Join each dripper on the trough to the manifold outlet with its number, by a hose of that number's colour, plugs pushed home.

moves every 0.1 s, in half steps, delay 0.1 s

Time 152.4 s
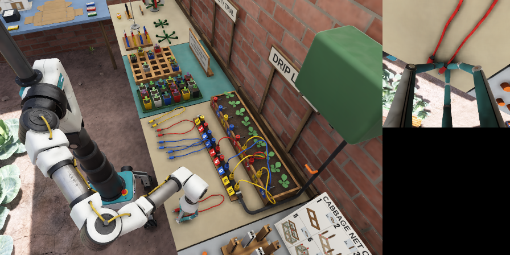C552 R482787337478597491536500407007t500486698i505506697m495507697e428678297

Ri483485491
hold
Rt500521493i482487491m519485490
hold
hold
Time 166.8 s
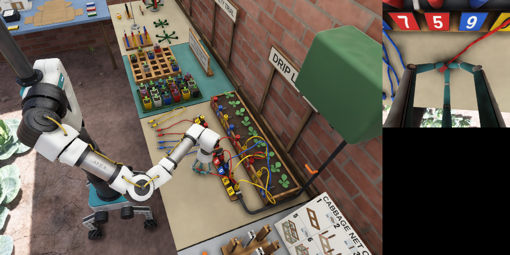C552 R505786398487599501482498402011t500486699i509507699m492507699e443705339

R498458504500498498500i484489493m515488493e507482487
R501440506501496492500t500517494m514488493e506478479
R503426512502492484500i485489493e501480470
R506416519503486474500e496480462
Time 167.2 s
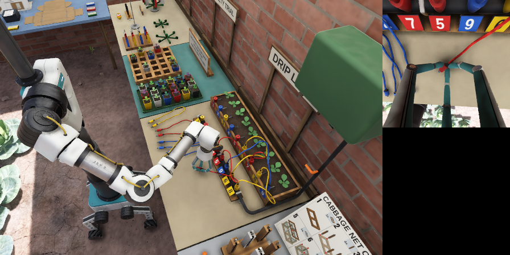C552 R505779399490600501484499401008t500487699i506507698m495507698e444702337

R510410523504482465500i488488494m511487494
R513406529506478459500
R513406531507476455500
R513406531507474455500
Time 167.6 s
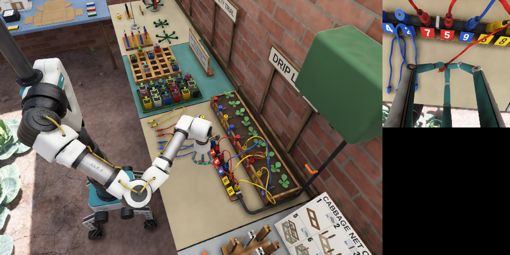C552 R509765403510599504495504400008t500486699i506507698m495507698e443700330

R513408531507474455500i489488494m511487494
R515408531507474455500
R515408533507476453500e486484461
R517412530507476453500i490487494m510486494
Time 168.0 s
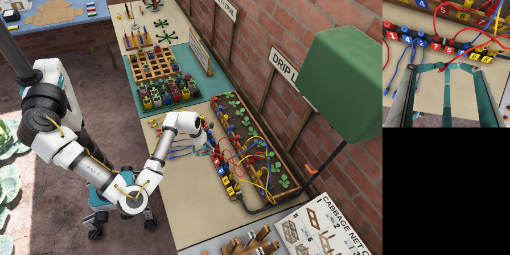C552 R513751408532594511510508401008t500486699i506507698m495506698e441698324

R522420534507476453500
R532432535507474453500
R546452539507474453500
R559468544507474453500
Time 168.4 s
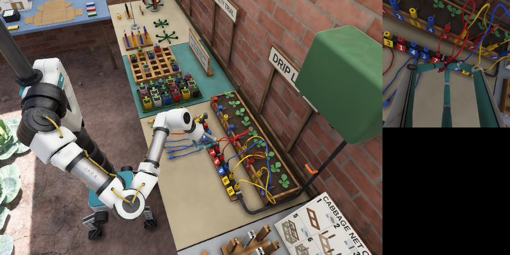C552 R519739414552583520525508403008t500486699i506506698m495506698e439697321

R569482545507474453500e488518497
R573488547507476453500e488520503
R577492546507476453500t500519493i489486493m510485493e489524507
R577494548507476453500t500520493i488485493m511484493e487530513
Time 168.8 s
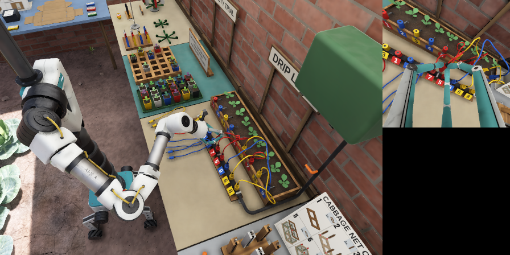C552 R531736421567567531538504408007t500486699i506506698m495506698e437700321

R577498546507474451500e486536518
R577504544507474451500i486483492m514482492e482542522
R570518539507474451500t500523491i484482490m517480490e475552529
R564530536507474453500t500522492i480486490m521485489
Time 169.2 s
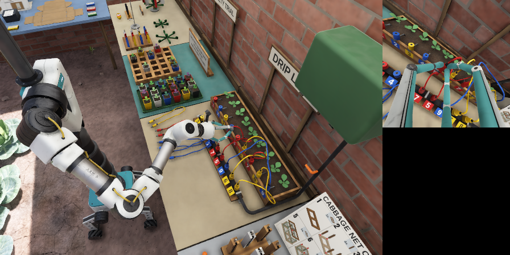C552 R545735429577548543550496414007t500486699i505505698m494506698e435706325

R553546529506476457500
R543556524506480463500
R528566515503486474500
R517568510502492484500
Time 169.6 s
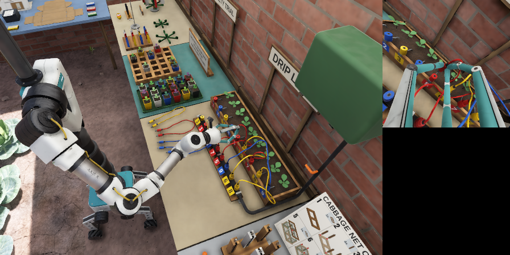C552 R553742433579530553558488420006t500487699i504506698m495506698e429717333

R513560507501496490500
R515548507
R517532506
R515518505
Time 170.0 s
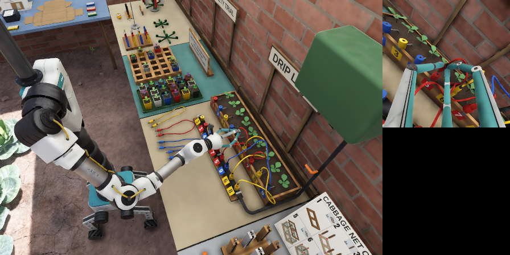C552 R555750434580527554559486421006t500487699i504506698m495506698e425724341

R510506503t500516495i489490494m513489493
hold
hold
hold
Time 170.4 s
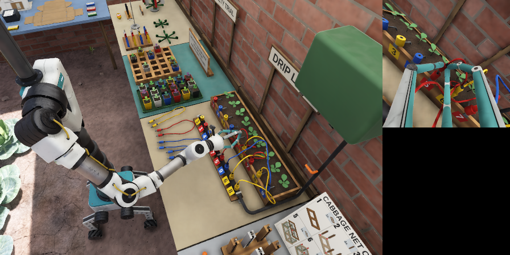C552 R557751435580527554559486420007t500486699i505507698m495506698e425724343

hold
R496496502496498498500
R496496502492496499500
R496496502488496497500
R496500502486496497500
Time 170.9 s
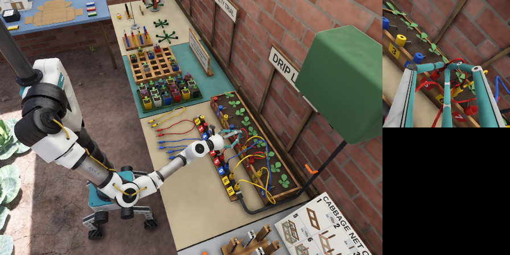C552 R557751435579528554560483422007t500486699i505507698m495507698e427723342

R496506502
R496510502492498499500
R496510502
R498508502
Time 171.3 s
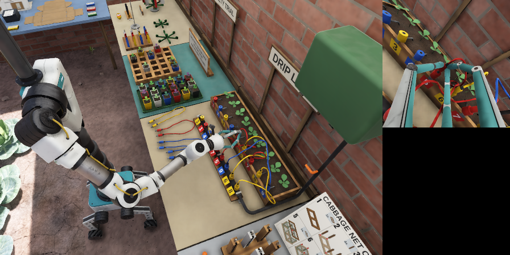C552 R556753435579530554560478423007t500487699i505507698m495507698e428722341

hold
Rt500518494i485488493m515487492
R498504500t500520493i482486491m518485491
Rt500522491i480485489m520484489
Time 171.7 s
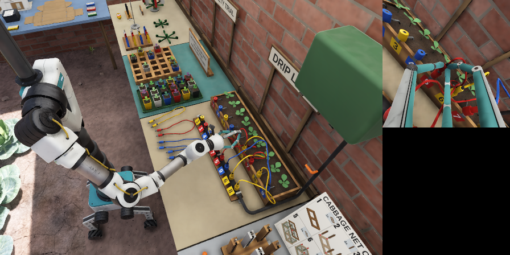C552 R556753435579530554561478423007t500487699i505507698m496507698e428722341

hold
hold
R498504500t500521492
R498506500
R498510500
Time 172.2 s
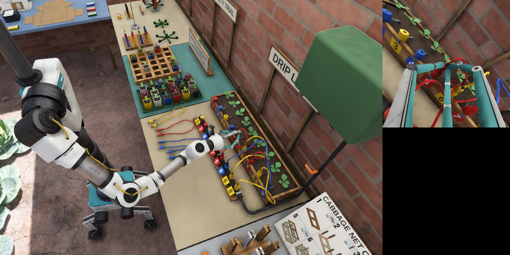C552 R556753435579530554561478424007t500487699i505507698m496507698e428722341

R498512500
R498514498
R498514498
hold
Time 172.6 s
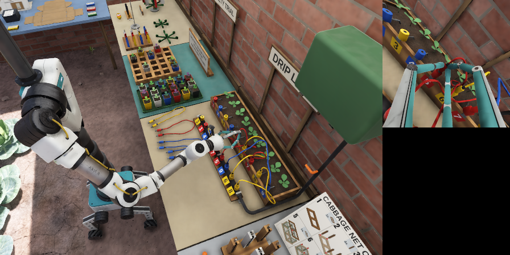C552 R556754435579530554561478424007t500488699i506507698m496507698e427723342

hold
hold
R498504500t500519493i483486491m517485491
R498498502t500508497i494493496m505492496e509490491
Rt500496500i507500501m491500501e509490491
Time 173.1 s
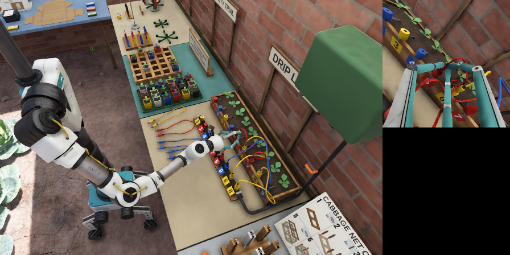C552 R556754435579530554561478424008t500487699i506507698m496507698e427723342

R498496502500500502500t500492501i511503502m486503502
R498496502506502503500t500493501i513504502m485504502
R500494502511504509500m488504501
R500492502519508512500t500499500i502501500
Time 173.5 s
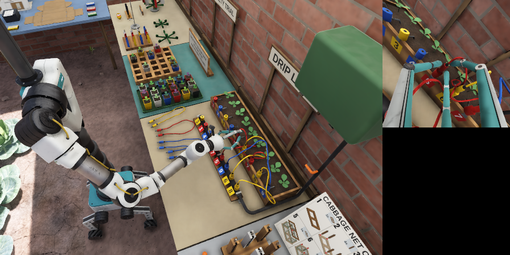C552 R556754435579530554560481423030t500479700i519511699m481511699e428722341

R502492502524510516500t500501500
R502492500526510515500i498499500
R500494500522508514500m499499500
R500494500515506510500
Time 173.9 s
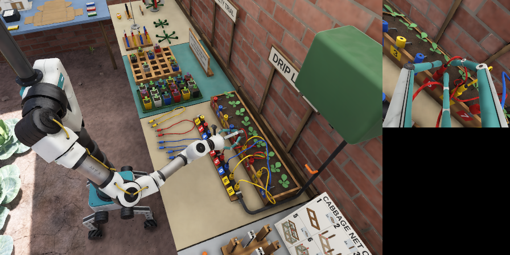C552 R557753435579530554558495418030t500480700i518510699m479512700e428722342

Rm500498500
Rm501499500
Rm501499500
Rm501499501
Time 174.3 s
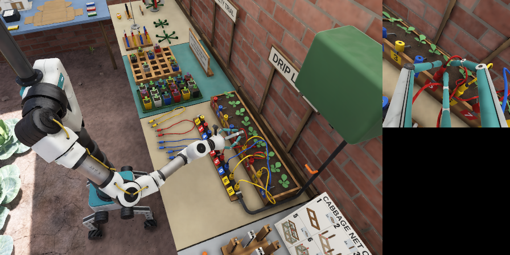C552 R557753435579530554557500418028t500480700i517510699m481510699e428722342

Rt500503500i498499500m502499500
Rt500505500i496498500m505498500
Rt500505500i496498500m506498500
Rt500506500i496498500m505498500
Rt500500499i496498500m500499499
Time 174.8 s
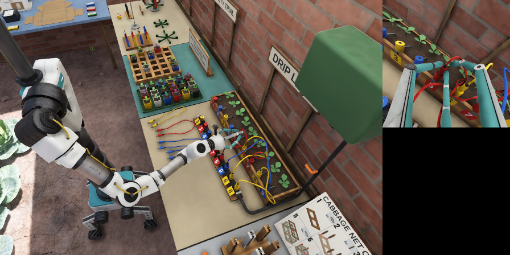C552 R557753435579530554557500418019t500484700i514508699m486509700e428722342

Rt500499499i496498500m499499499
Ri496498500
Ri496498500
Ri496497500
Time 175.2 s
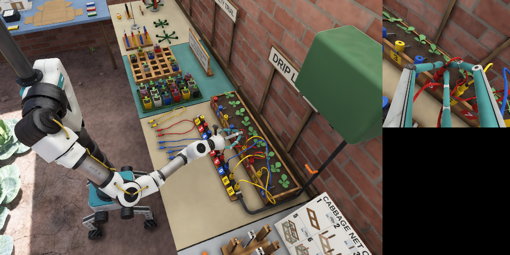C552 R557753435579530554557500418016t500484699i508505699m486509699e428722342

Ri496497500
Ri496497500
Ri499500500
Rt500508497i490494495m510493496
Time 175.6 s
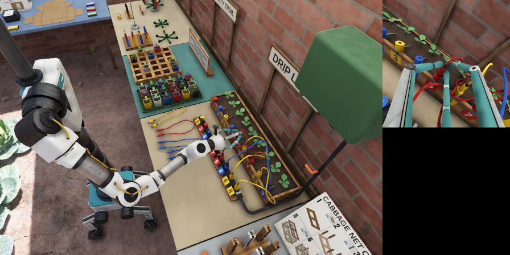C552 R557753435579530554557500418013t500483699i505503700m486509699e428722342

Rt500515494i481489490m519488492
Rt500519493i477486487m522486490
R496504500t500520493i475485487m520485490
R494514499t500520493i475485486m519485490
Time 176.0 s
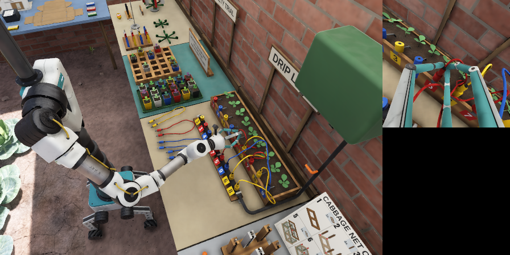C552 R558752435579530554557500418000t500490697i500499697m499505695e428722342

R494524497t500522491i471484483m521483488
R493534493
R493542491m520483488
R495550488i470487483
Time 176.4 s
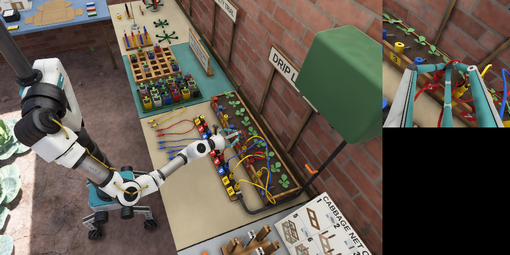C552 R557752435579529555557500418000t500492696i501496697m503505695e427723344

R494556484t500521492
R496558482
R496560480i469487483
R496560478
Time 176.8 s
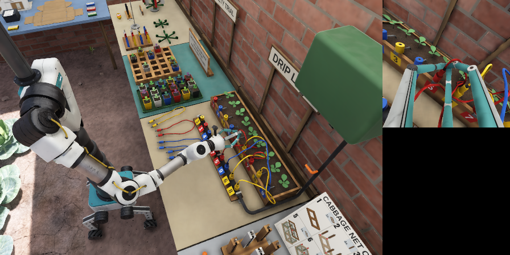C552 R557752435579527555557501418001t500491697i502495697m504505694e426725345

Rm516483489
hold
Rt500523491i468488483m516483489
hold
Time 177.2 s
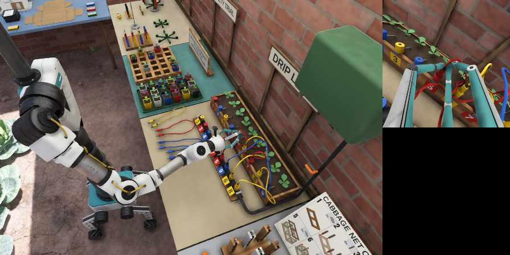C552 R557752435579526556558501418002t500491697i502495697m505505694e426725345

hold
R496560482
R498560482
R500560484
R500562484
R500560484
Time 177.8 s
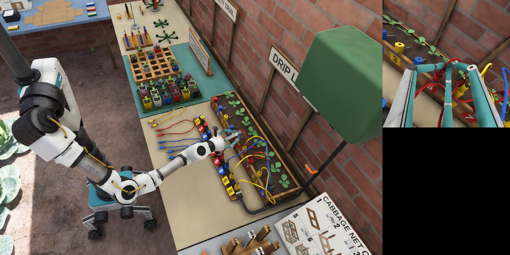C552 R558753435579526556558501418003t500490698i502494697m506505694e426725346

hold
hold
Rt500527489i466489483
Ri462492482
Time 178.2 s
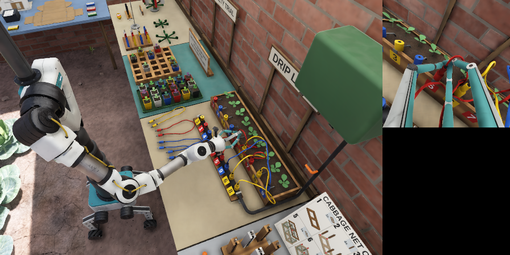C552 R558755435578528556557501418013t500489698i507489697m514503690e426725346

hold
R494528484
R495512488i463490482m507486494
R495496494t500520492i470494487m500490498
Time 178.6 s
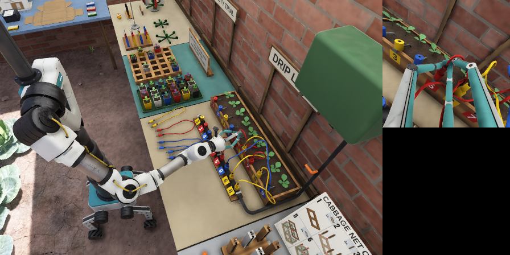C552 R558755435578529555557501418013t500489698i508489697m514502690e427724346

R494482499t500504498i491506497m483500505
R494478499t500491501i510517502m469508509
Rt500488501i515519502m469512508
Rt500489501i516517502m475508505
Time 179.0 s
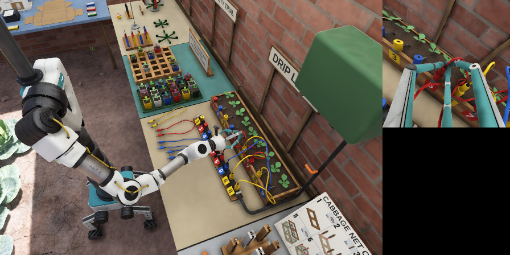C552 R558753435579530554556500417022t500480699i515504699m487510699e428723343

Rt500495501i507510501m484504502
Rt500499500i503507500m489501500
Rt500501500m495500500
Rm499500500
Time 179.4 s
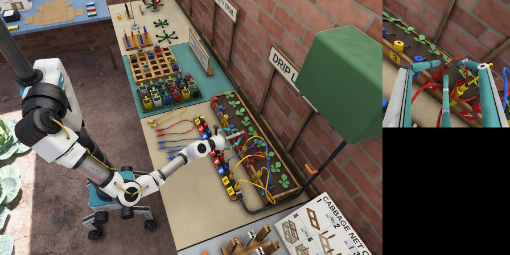C552 R558753435579530554557500418040t500476700i520514699m472514700e428722343

Ri502501501m501499500
Rt500502500i502500501m500501500
R496498498t500503500i498497501m505498500
R493498495i497496500m506498499
R493498493m506498499
Rt500502499i498498499
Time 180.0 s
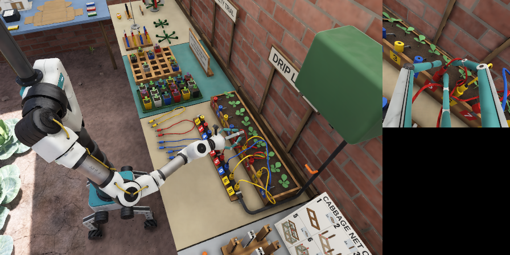C552 R557753435579530554557500418032t500479700i519511700m479512700e428723342

Rt500506498i493496498m506496498
Rt500499500i500500501m502498500
Rt500502501i499499501m501499501
Rt500498501i497499501m502499501
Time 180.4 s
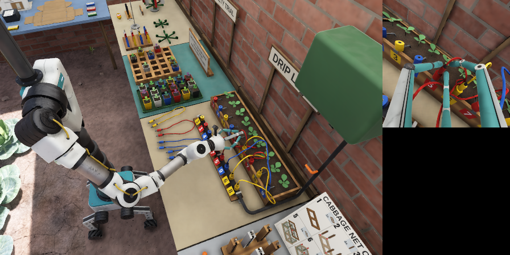C552 R557753434579530554557500418024t500481699i516509699m484510699e427723342

Ri495497500m503498501
Rt500498500i495497500m504498500
Ri495497500m504497500
Ri495497500m504497500
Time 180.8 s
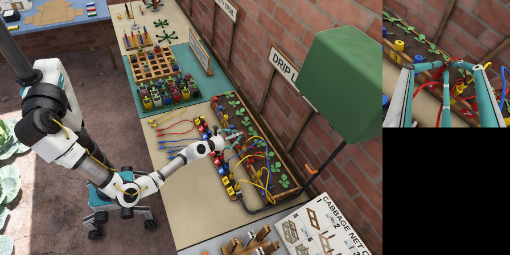C552 R557753434579530554557500418018t500480700i510506700m488508700e427723342

Ri495497500m504497500
Ri495497500m504497500
Ri495497500m505497500
Rt500501500i499499500m501499500
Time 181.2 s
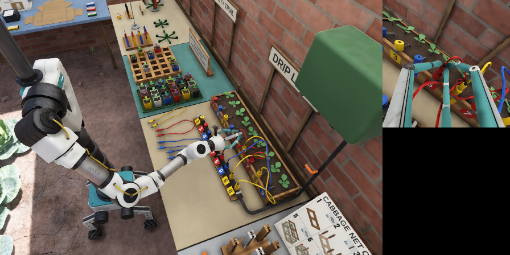C552 R557753434579530554557500417011t500479700i505502700m492505700e427723342

Rt500509498i489494495m510494496
Rt500519494i478488488m521487489
Rt500526490i469482482m530482483
Rt500525490i469482482m530482483
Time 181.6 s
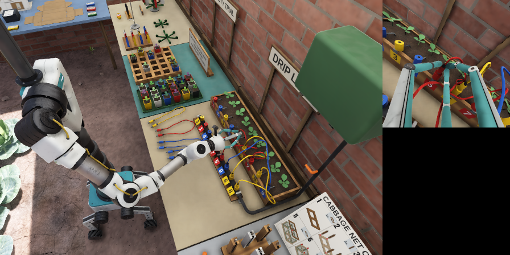C552 R557753434579530554557500418005t500482699i503501699m495504699e427723342

R496500502t500526490i467482481m531480482
R496508500t500522492i468486481
R496512500i468488482
R496518498
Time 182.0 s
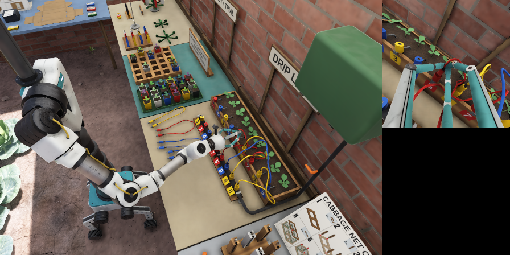C552 R557752435579530554557500418002t500490696i501494697m505503696e428723342

R494526497t500520492m522481485
R493534495
R495544492
R495550488t500492504i499506502m493496504
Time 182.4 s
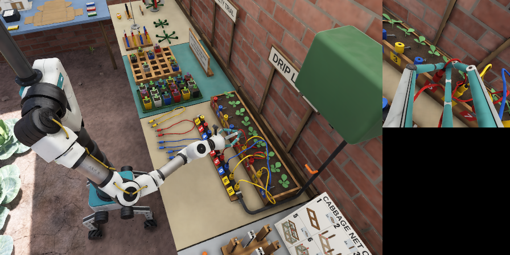C552 R557752435579529555557500418003t500490696i502495698m506504696e427724344

R496556484t500492503m494496504
R496556482t500496502i495505500m494496502
R497528490t500514495i474491489m510488493
R493512489t500526491i464484481m524481484
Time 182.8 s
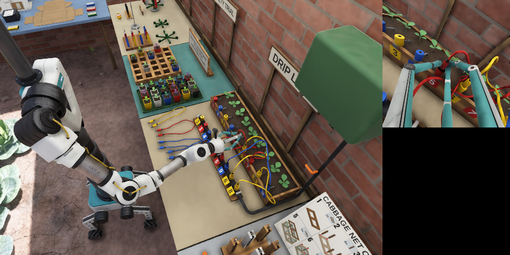C552 R558759434578530554557500418008t500480700i508500702m500504700e425725345

Rt500531488i458480476m531478480
hold
Rm529479481
hold
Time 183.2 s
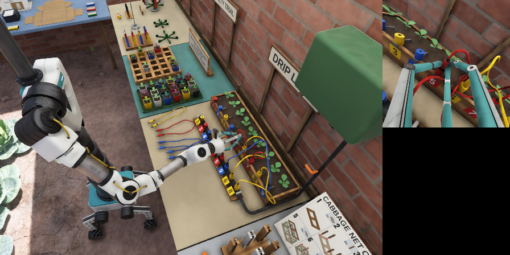C552 R558759434578530554557500418007t500482699i508499702m503503698e426725346

hold
R495504494t500528490i461483478m526481483
R498498502t500517494i477493487m510490491
Rt500503498i500506495m488502499
R498498502t500495500i512513498m477508501
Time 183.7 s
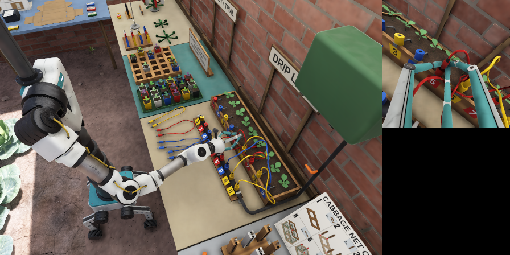C552 R558759435578531554557500418007t500482698i507500699m500505697e426725346

Rt500493501m477508502
Rm479507503
Rt500499501m485505502
hold
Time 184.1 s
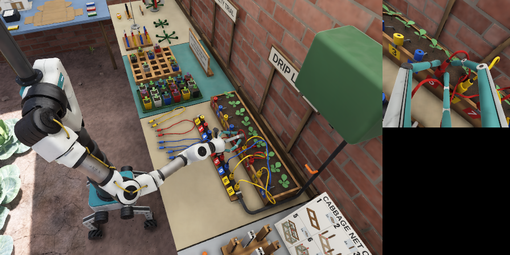C552 R558758434578531554557500418036t500476700i519512699m477513700e426725345

Rt500501500i501500500m493501500
Rm496500500
R494500499t500502499i500499500m500499499
R494494499t500501500m504498500
R492488499t500502500i498499500m505498500
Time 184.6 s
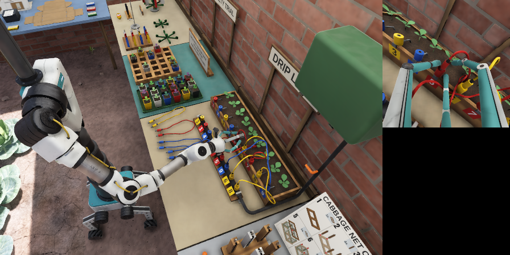C552 R558758434578531554557500418035t500478699i520511699m476513699e427724345

R490480501m504498500
R490472501t500506498i493496498m506496498
R490470499t500501500i499500500m501499500
R492470501
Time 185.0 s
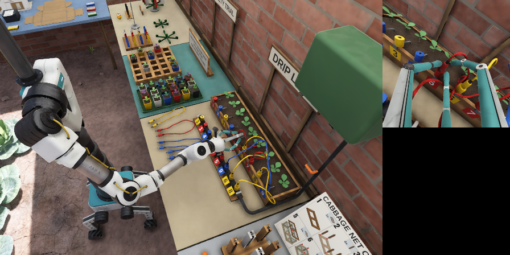C552 R557756434579531554556500417023t500481698i515509698m484510699e426724343

R494478501t500498501
hold
hold
hold
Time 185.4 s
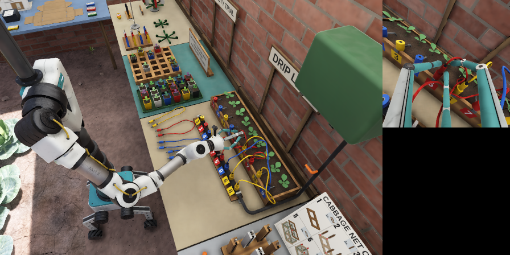C552 R557753434579530554556500417027t500480700i517510699m483510699e427723342

Rt500503500i498499500m502498500
Rt500505500i496498500m504497500
Rt500505500m504497500
Rt500505500i496498500m504498500
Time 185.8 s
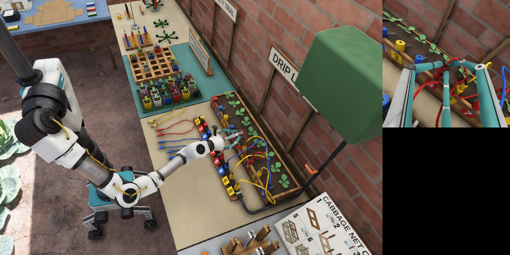C552 R557753434579530554557500418020t500483700i514508699m486508700e427723342

Rt500500499i497498500m501500500
Rt500499500i497498501
Ri497498501
Ri496497500
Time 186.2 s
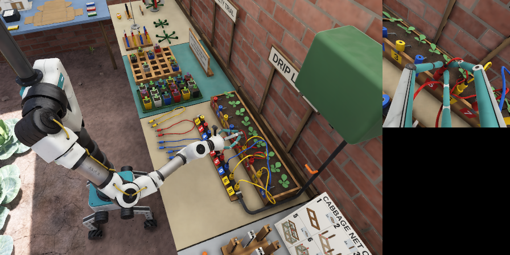C552 R557753434579530554557500418017t500483700i510506700m487508700e427723342

Ri495497500
Ri495497500
Rt500507498i493496497m507496498
Rt500515495i485491492m517490493
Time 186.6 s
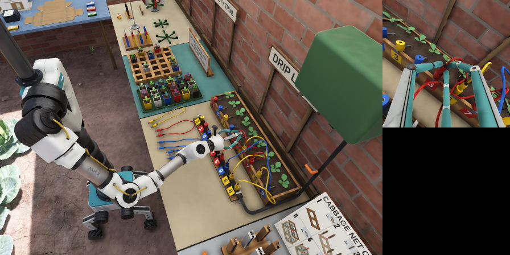C552 R557753434579530554557500418012t500483700i506504700m488508699e427723342

R498498502t500517494i483489491m518489492
R498500502t500519493i480487489m519487491
R500504504t500521492i478486488m519486490
R500510504
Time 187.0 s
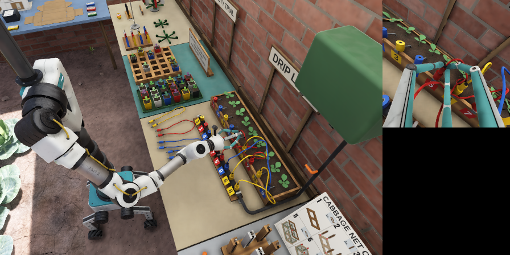C552 R557752434579530554557500418004t500486699i503503698m499507696e427723342

R500520502t500523491i476485486m517484490
R500532498t500523491i474484485m520483489
R499540494t500524490i471484483m522482487
R499548490
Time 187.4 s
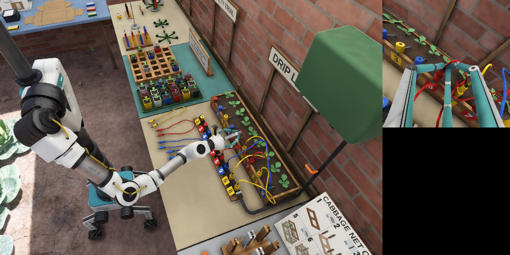C552 R557752436579528555557500418000t500491696i502497697m503506695e427724344

R499554486
R498556482
R498558480
R500558478i470487483
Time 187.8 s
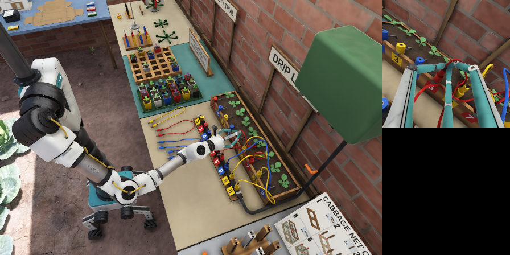C552 R557753436578527556558501418001t500491696i504497697m505506694e426725346

R500560476t500522492
Ri469487483
hold
hold
